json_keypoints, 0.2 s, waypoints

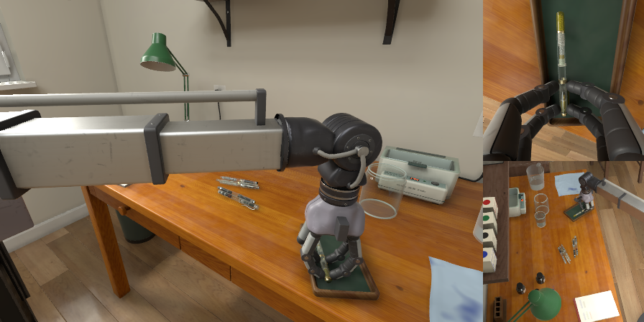R 647 509 21, 0 0 -100, 86 51 0, 8, tips 18 -13 145, 18 12 145, -18 11 145, -18 -12 145. Camera 727 137 392, -54 74 -41, 81 59 -1
{"arm": {"points": [647.4, 509.2, 141.4, 635.1, 501.9, 21.4, 659.6, 516.3, 21.4], "thumb": [18.3, -12.6, 145.4], "index": [18.4, 11.8, 145.2], "middle": [-18.4, 11.4, 144.9], "ring": [-18.4, -11.6, 144.9]}}

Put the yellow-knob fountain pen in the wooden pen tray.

{"arm": {"points": [647.3, 509.1, 141.5, 638.6, 504.0, 21.6, 655.9, 514.1, 21.5], "thumb": [18.3, -10.7, 144.7], "index": [18.4, 8.9, 144.2], "middle": [-18.4, 7.4, 143.2], "ring": [-18.4, -8.7, 143.9]}}
